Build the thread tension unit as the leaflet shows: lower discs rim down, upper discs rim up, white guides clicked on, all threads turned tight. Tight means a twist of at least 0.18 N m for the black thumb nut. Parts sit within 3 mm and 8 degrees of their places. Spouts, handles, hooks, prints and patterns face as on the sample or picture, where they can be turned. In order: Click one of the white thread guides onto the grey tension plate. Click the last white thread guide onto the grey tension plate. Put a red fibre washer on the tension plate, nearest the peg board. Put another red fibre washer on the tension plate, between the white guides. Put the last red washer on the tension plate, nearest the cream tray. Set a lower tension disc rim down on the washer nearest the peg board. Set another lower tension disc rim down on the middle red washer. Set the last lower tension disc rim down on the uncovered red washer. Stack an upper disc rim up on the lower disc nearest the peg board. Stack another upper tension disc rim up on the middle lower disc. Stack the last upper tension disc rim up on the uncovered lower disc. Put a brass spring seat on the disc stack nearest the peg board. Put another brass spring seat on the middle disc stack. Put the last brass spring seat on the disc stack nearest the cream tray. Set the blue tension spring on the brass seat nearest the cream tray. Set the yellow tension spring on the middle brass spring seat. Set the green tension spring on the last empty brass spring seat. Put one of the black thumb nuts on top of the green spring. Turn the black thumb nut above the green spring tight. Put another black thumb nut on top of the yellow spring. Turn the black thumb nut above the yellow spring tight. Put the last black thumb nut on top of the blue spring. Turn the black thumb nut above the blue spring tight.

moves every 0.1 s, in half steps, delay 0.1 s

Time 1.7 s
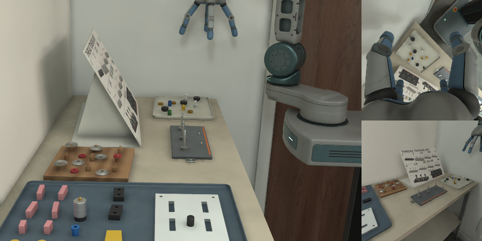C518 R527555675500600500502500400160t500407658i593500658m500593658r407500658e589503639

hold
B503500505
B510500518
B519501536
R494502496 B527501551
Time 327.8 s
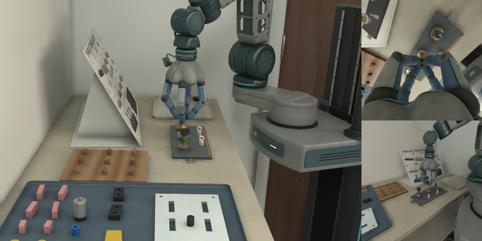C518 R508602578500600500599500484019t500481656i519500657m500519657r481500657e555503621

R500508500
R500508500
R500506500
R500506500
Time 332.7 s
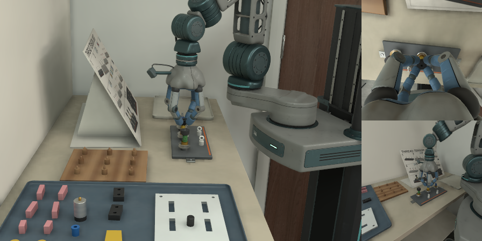C518 R508605578500600500559500581019t500481656i519500656m500519656r482500657e555503618

R500502500500488500500t500499500i501500500m500501500r499500500
R500502500500476500500t500497500i503500500m500503500r497500500
R500502500500462500500t500495500i504500500m500504500r496500500
R498502499500438500500
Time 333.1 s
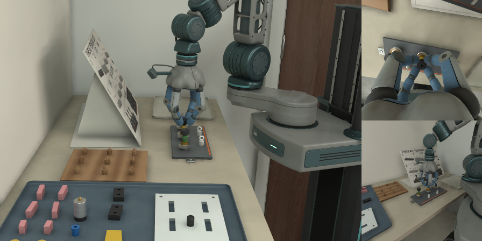C518 R508605578500600500548500588023t500479657i521500657m500521657r479500657e555503618

R498500499500416500500t500498500r496500500
R500498500500400500500t500498500i502500500m500502500
R500498500500394500500t500498501i502500501m500502501
R500500500500390500500i502500501m500502501r498500501
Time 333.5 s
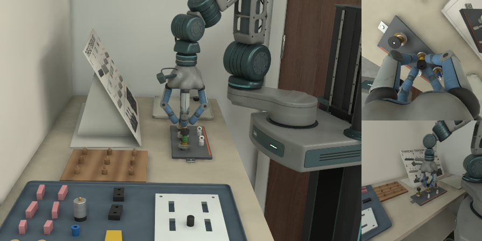C518 R508605578500600500487500599030t500475657i524500657m500524657r475500657e554503618

R500500500500390500500m500502501
R500500500500390500500i501500500r499500500
R500500500500390500500
R500500500500388500500i501500500
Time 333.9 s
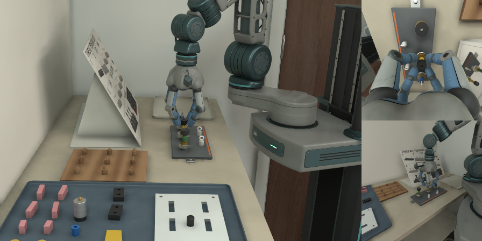C518 R508605578500600500419500559033t500474658i526500658m500526657r474500658e554503618

R500500500500388500500
R500500500500390500500
R500500500500390500500
R500500500502390501500
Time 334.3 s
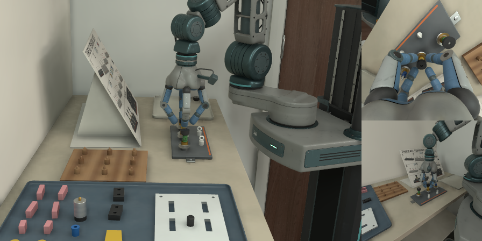C518 R508605578500600500402500481033t500474658i526500657m500526657r474500657e554503619

R500500500502390501500
R500500500500390500500
R500500500500390500500
R500500500500390500500
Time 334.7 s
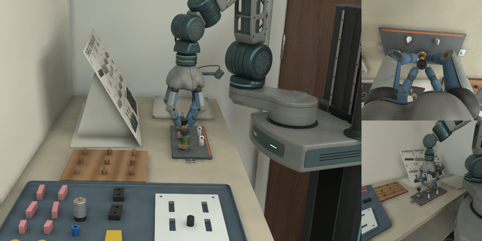C518 R508605578500600500447500415033t500474658i526500657m500526657r474500657e554503619

R500500500500388500500
R500500500500388500500
R500500500500390500500
R500500500502390501500
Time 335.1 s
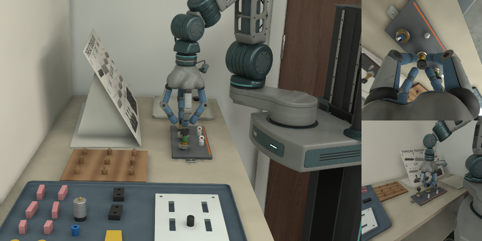C518 R508605578500600500526500403033t500474658i526500657m500526657r474500657e554503619

R500500500502390501500
R500500500500390500500
R500500500500390500500
R500500500500390500500
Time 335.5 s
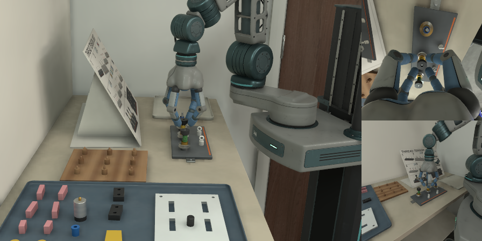C518 R508605578500600500588500452033t500474658i526500657m500526657r474500657e554503619

R500500500500390500500
R500500500500388500500
R500500500500396500500
R500500500500436500500
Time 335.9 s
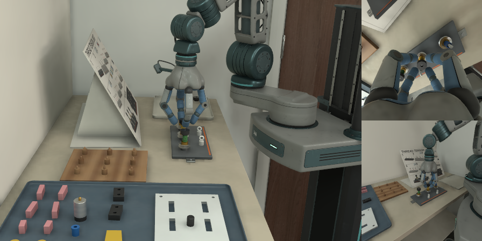C518 R508606578500600500595500531033t500474658i526500657m500526657r474500657e553503619

R500498500500476500500
hold
R500500500
Rt500505500i495500500m500495500r504500500
R500500500500506500500
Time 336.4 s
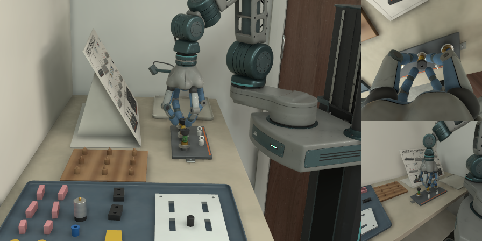C518 R508605578500600500587500549033t500474658i526500657m500526657r474500657e553503619

R500500500500514500500t500505500i495500500m500495500r504500500
R500500500500532500500t500505500i495500500m500495500r504500500
R500500500500550500500t500505500i495500500m500495500r504500500
R500500500500574500500t500501500i495500500m500500499r504500501
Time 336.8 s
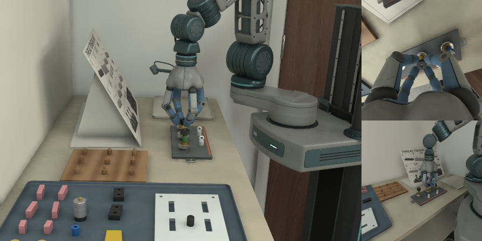C518 R508605578500600500592500538023t500479658i521500658m500522658r478500657e553503619

R500500500500596500500t500502499i498500499m500497499r501500500
R500500500500606500500t500506496i491500495m500490495r507500496
R500502500500608500500t500511495i485500492m500483492r514500492e500504506
R500500500500608500500t500513494i481500490m500480490r518500490
